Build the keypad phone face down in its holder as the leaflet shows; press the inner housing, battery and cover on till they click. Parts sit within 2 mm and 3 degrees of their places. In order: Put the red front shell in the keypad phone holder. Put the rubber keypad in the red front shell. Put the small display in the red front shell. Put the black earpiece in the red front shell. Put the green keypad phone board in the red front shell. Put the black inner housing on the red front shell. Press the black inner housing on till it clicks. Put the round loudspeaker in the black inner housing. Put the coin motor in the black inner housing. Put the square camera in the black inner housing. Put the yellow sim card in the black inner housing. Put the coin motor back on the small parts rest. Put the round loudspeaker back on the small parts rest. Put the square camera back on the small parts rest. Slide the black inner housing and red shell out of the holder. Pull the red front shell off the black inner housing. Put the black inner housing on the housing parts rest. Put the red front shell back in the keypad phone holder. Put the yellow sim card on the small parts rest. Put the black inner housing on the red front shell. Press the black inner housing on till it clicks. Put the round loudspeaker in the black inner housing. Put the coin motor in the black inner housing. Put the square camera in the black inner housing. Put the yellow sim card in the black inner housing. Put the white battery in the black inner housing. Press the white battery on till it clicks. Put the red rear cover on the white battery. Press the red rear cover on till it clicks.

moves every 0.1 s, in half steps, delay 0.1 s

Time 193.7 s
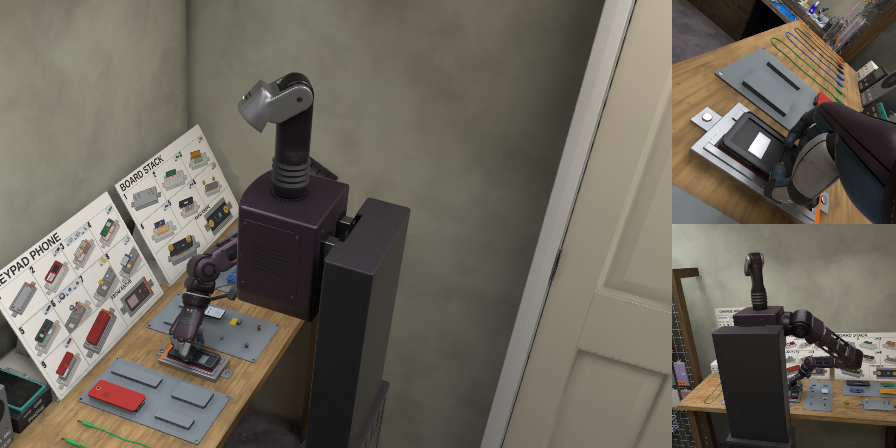C532 R444801579508600497466500406014t514521591i514558592m505537562r492534556l482533550e496735641

R494480531500530497500t500499500i500500499
R494486537500534497500t500501498i500497498
R493494538499534499500t501502498
R493498541497534497500i500498499
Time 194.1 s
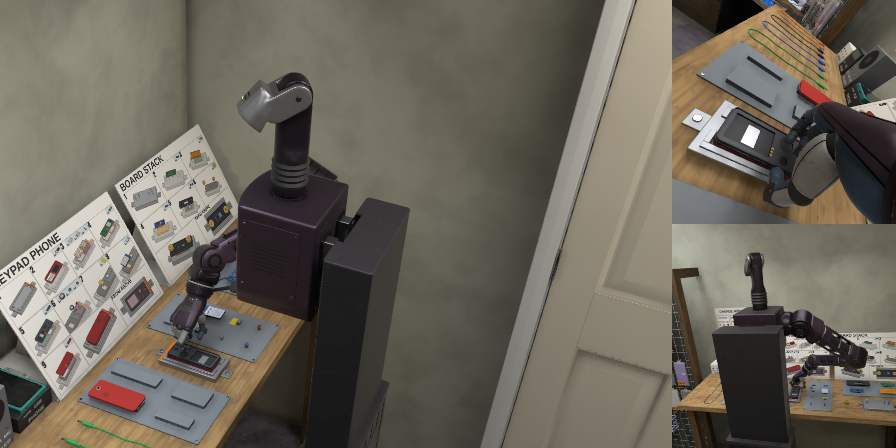C532 R444797585509599495448500414018t513518591i514561592m505537562r492534556l482533550e500731644

R493500541497534497500
R493500541499534499500
R493502541499534499500
R493500541499534499500
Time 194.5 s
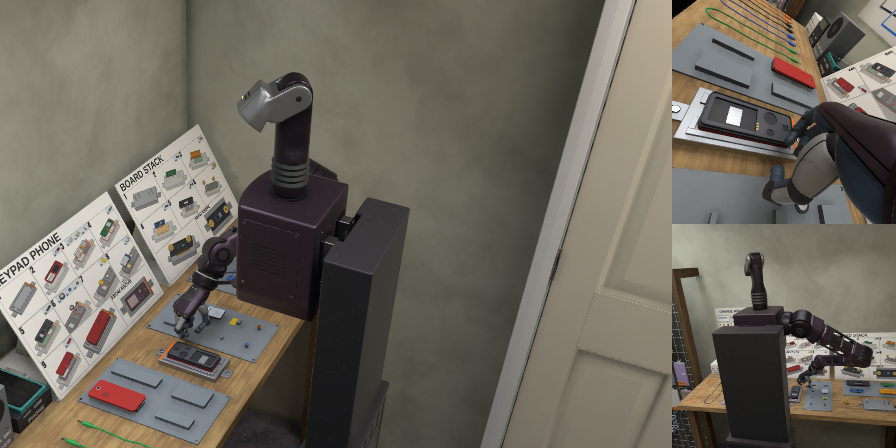C532 R442797595509599491428500431016t514520590i514559591m505537562r492534556l482533550e506728646

R493500541499534499500
R493500538499534499500
R494500540499534499500
R494502540499532499500
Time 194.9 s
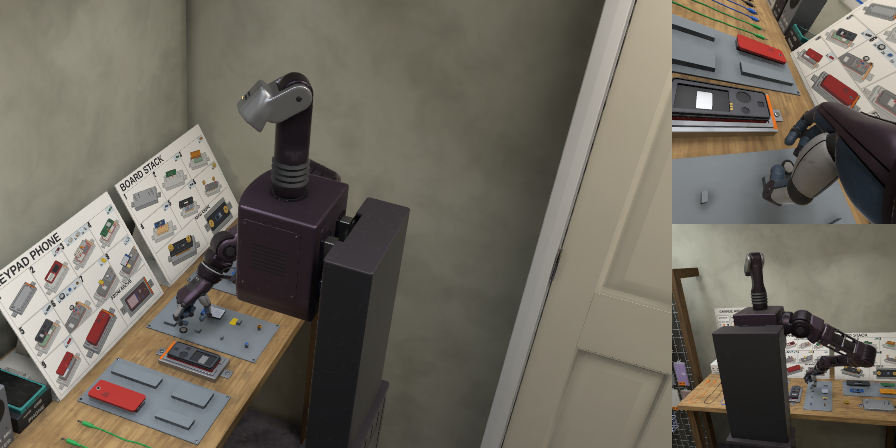C532 R440797605507599486411500454016t514520590i514559591m505537562r492534556l482533550e512725648

R493506538499532499500
R494514534497532500500
R496518524497530500500
R497512511500518500500
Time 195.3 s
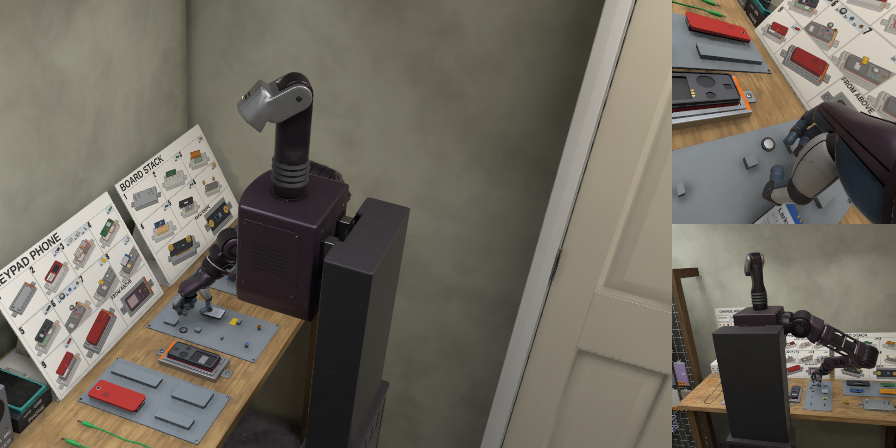C532 R439798612505598483404500474016t514520590i514559591m505537562r492534556l482533550e515725647

hold
R499500499
R499500499
R499498499
R497488497500494500500
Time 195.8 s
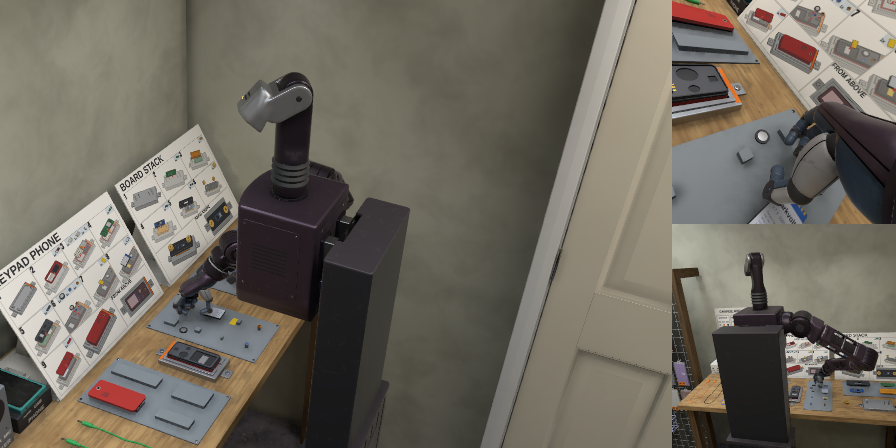C532 R439800614503598483402500481016t514520590i514559591m505537562r492534556l482533550e516727646

R496478496500488500500
R493484493500476500500
R490492490500466500500
R486496489500464500500
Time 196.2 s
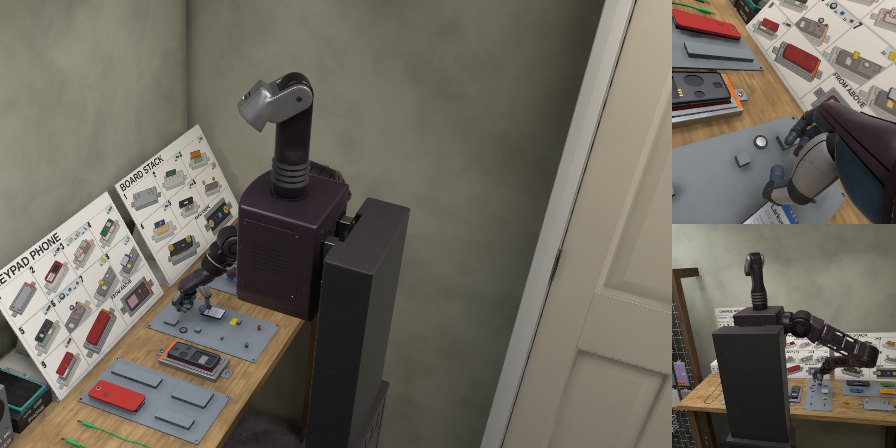C532 R438797613505598484405500469016t514520590i514559591m505537562r492534556l482533550e512723649

R487498487500462500500
R487498487500462500500
R487498487500462500500
R487500487500462500500
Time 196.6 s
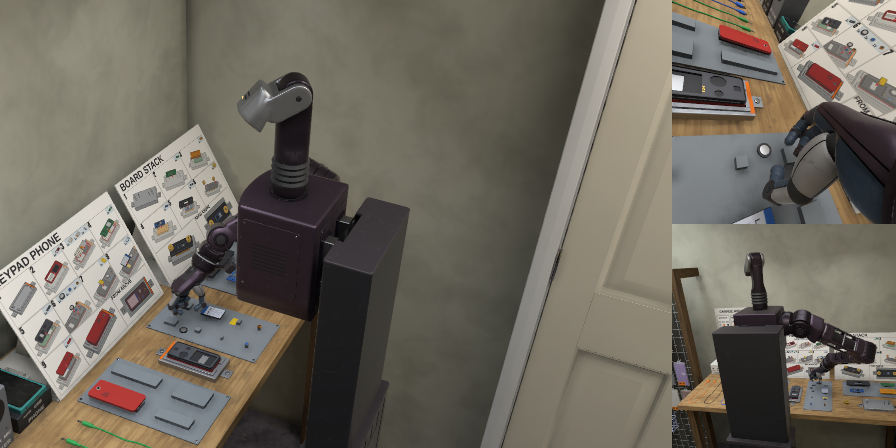C532 R436796611509598485415500447016t514520590i514559591m505537562r492534556l482533550e506723649

R487502487500462500500
R487502487500462500500
R487502487501462499500
R489504489501462499500
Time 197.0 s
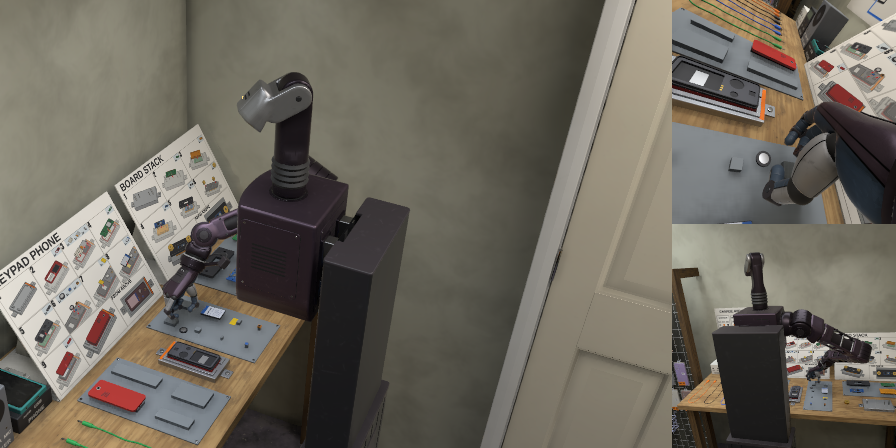C532 R433797609513598489437500423016t514520590i514559591m505537562r492534556l482533550e497727647

R490508490500462500500
R492512491500462500500
R496512493501464501500
R499506496500478500500
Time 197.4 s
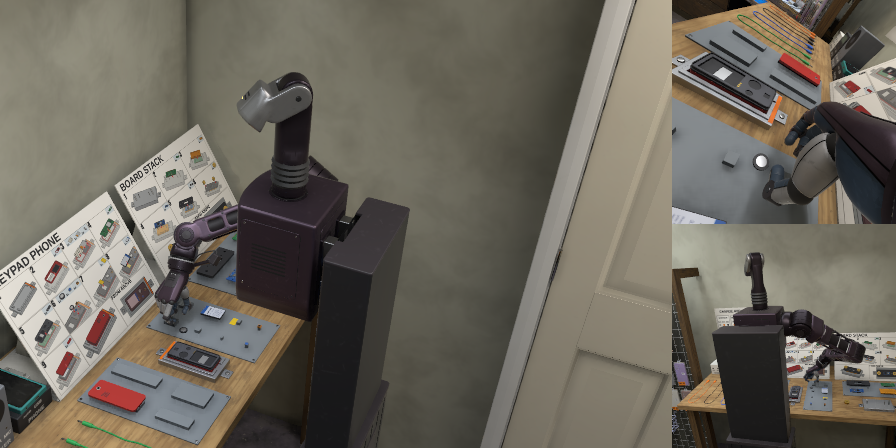C532 R431799607516598493461500408016t514520590i514559591m505537562r492534556l482533550e489730643

R500502497
hold
hold
R507510496
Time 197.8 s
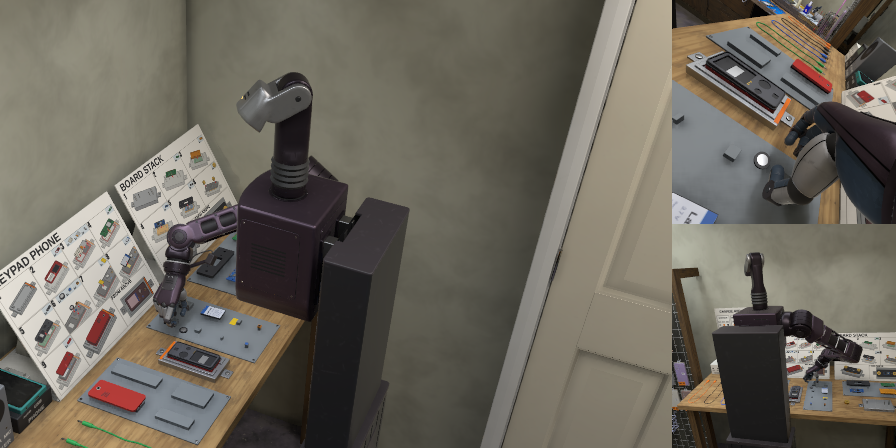C532 R431799607517598494467500406016t514520590i514559591m505537562r492534556l482533550e488731643

R516520493
R516524493
R511524494
R504520496
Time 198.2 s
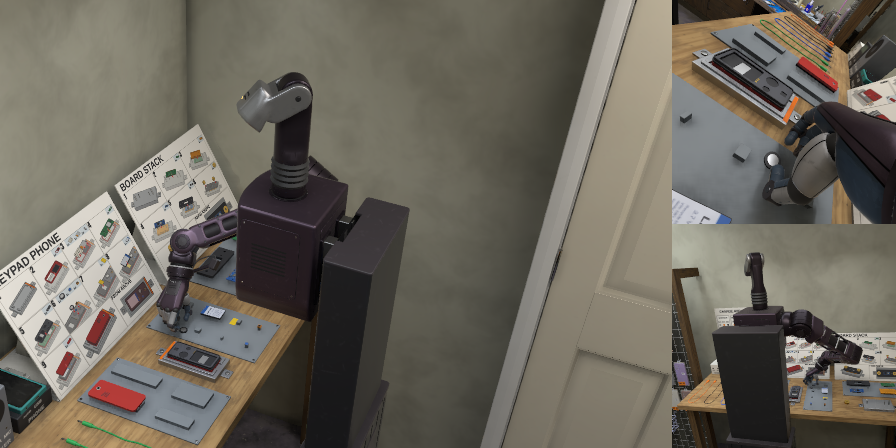C532 R433804606517598494467500406016t514520590i514559591m505537562r492534556l482533550e489733642

R501516499
hold
R500502497
hold
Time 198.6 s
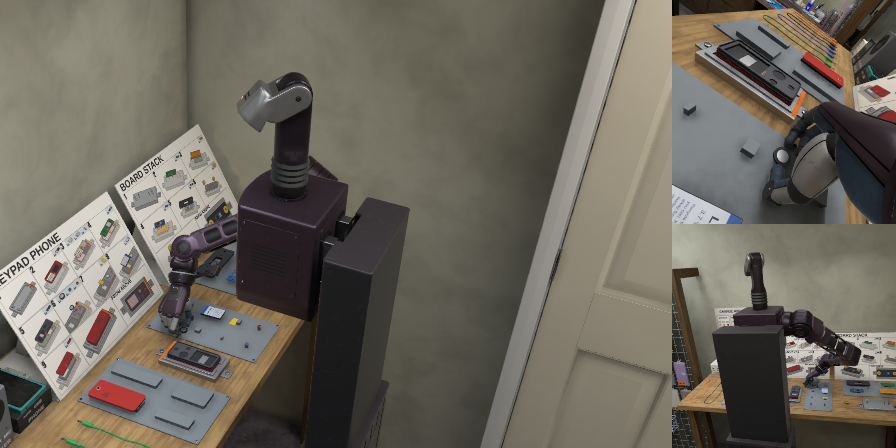C532 R434806606517598494467500406016t514520590i514559591m505537562r492534556l482533550e489734641

hold
Rt500503500i500495500
hold
Rt500503500i500495500
Rt500503500i500495500
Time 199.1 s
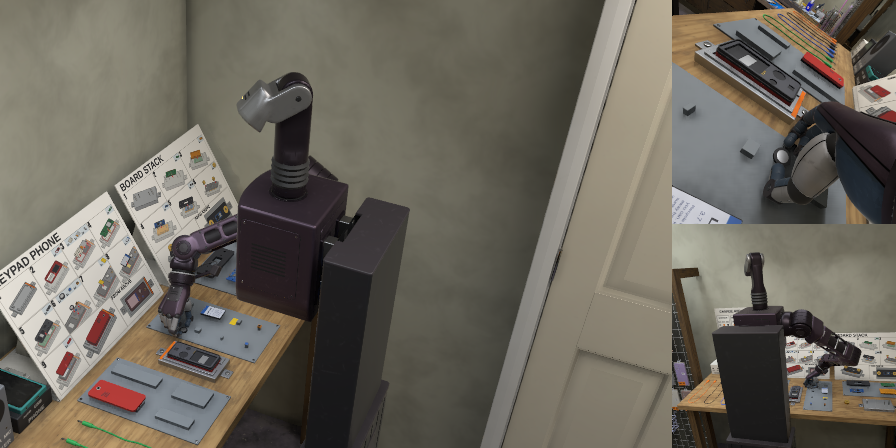C532 R434806606516598494467500406012t514522590i514556591m505537562r492534556l482533550e489734641

Ri500495500
Rt500503500i500495500
R500502500t500500499i500499499m500500499r500500499l500500499
R500502500m500500498r500500498l500500498
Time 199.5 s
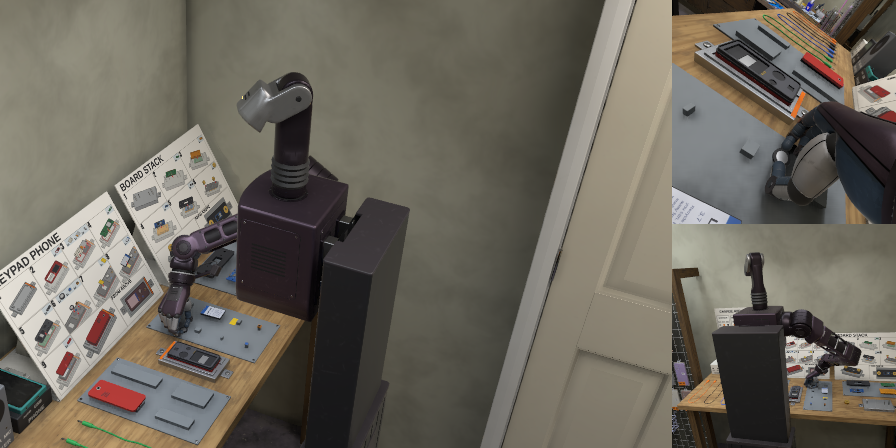C532 R434806606516598494467500406008t514524591i515552592m505537562r492534556l482533550e489734641

Rm500500497
Rt500502500i500498499r500500498l500500498
Rm500500498
Rr500501498
hold
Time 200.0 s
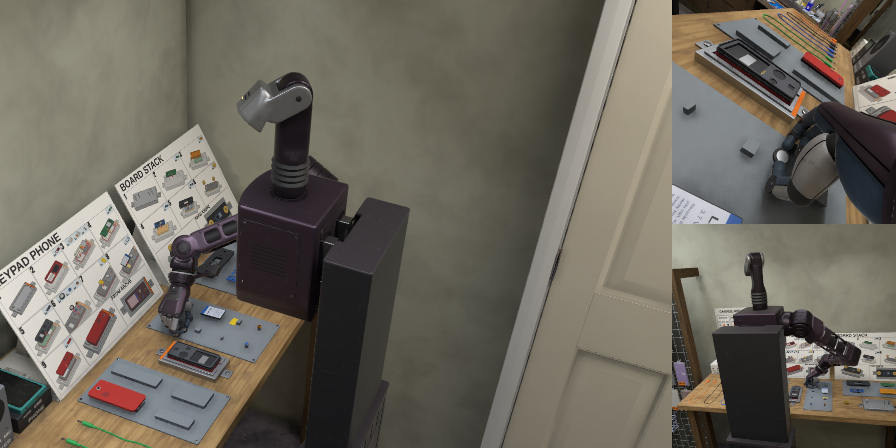C532 R434806606516598494467500406008t514524590i515552591m505537559r492534553l482533548e489734641

R500500497
R500492497
R501484496
R501474490
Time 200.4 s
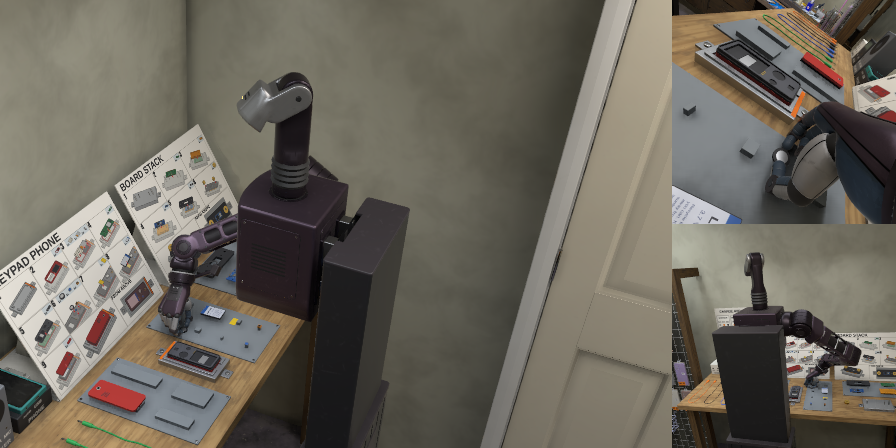C532 R434805606517598494467500406008t514524591i515552591m505537559r492535552l482533547e490733642

R502468482
R504470468
R510478453
R510484445
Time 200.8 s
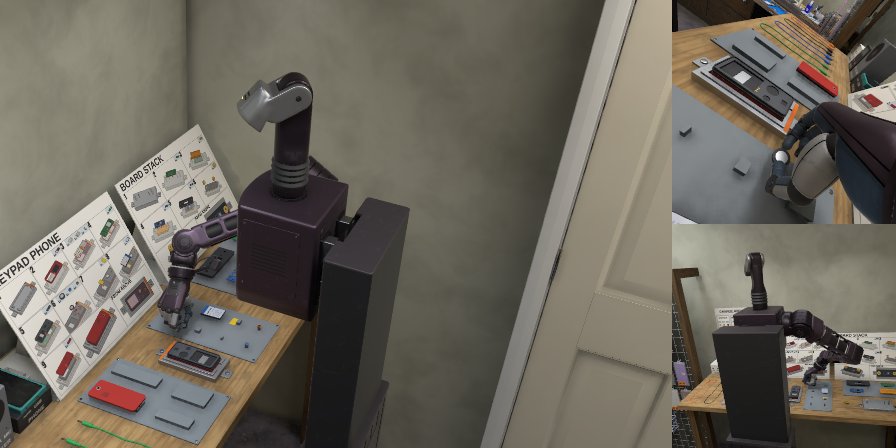C532 R434800602516598494467500406008t514524591i515552591m505537559r492535552l482533547e491731643

R510488442
R510492442
R510494442
R510496442
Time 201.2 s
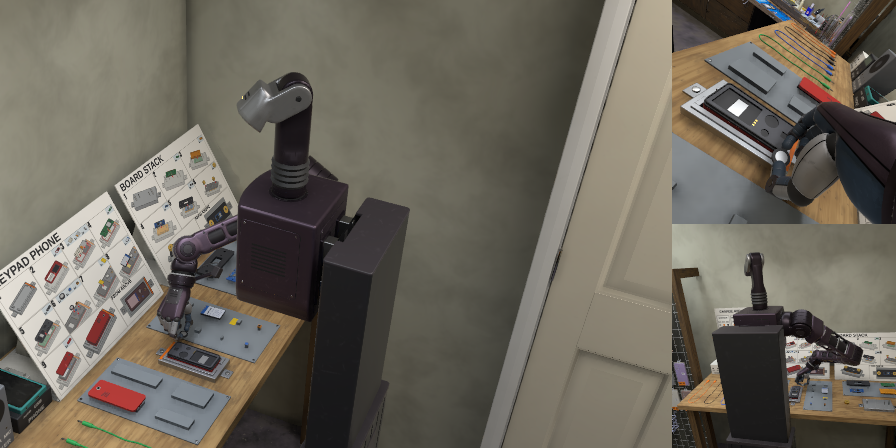C532 R437797589517598494467500406008t514524591i515552591m505537559r492535552l482533547e491733641

R510496448
R506502460
R504506476
R503506489
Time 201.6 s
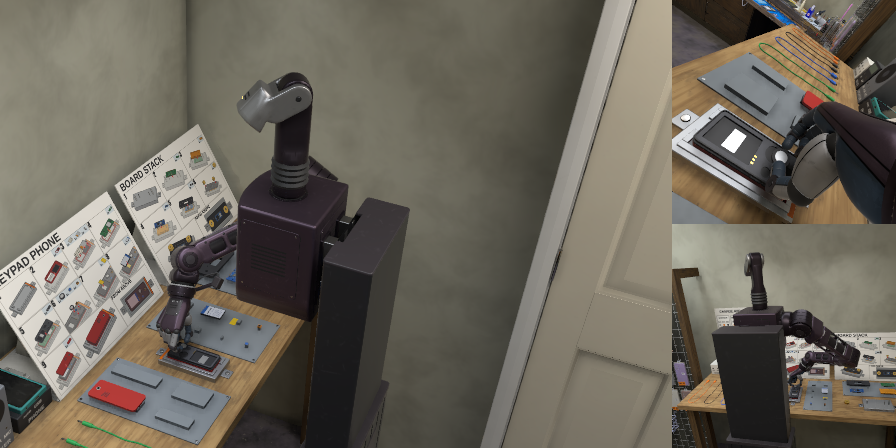C532 R438797580516598494467500406008t514524591i515552591m505537559r492535552l482533547e490736639

hold
hold
hold
R497504497499500493500
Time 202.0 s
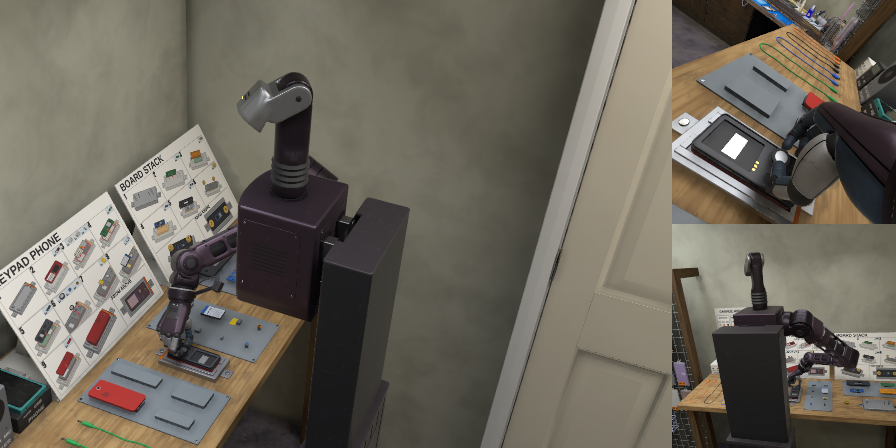C532 R439798579517598494467500406008t514524591i515552591m505537559r492535552l482533547e490736639

R496510496497500483500
R497510497497500483500
R499508496497500486500
hold
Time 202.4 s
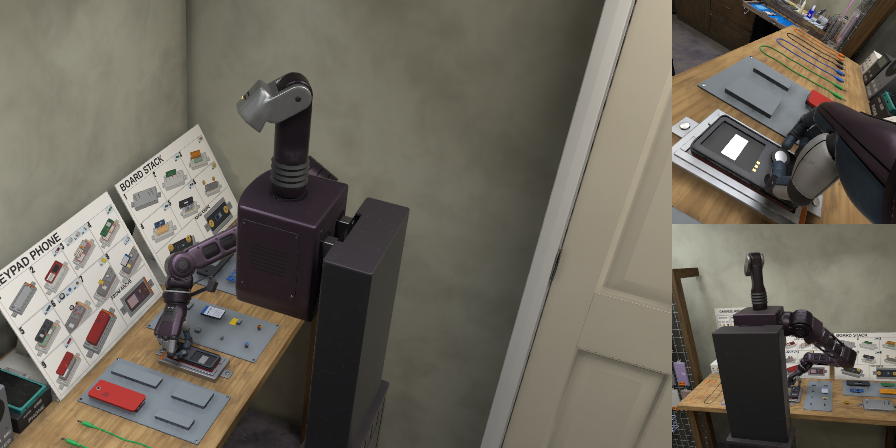C532 R439800579527596492467501406008t514524591i515552591m505537559r492535552l482533547e486738636

hold
hold
Ri500499500
Rt499500500i500499500
Rt500498500i500502500
